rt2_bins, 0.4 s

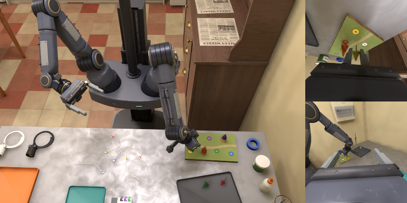R 399 -79 1132, 39 92 -7, 92 -39 -7, 110. L 394 372 870, -31 46 -84, -84 -54 1, 23. Camera 1019 265 1962, -61 -9 -79, -12 99 -3

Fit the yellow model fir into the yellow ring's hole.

0 128 128 128 128 128 128 0 141 113 113 129 129 120 255
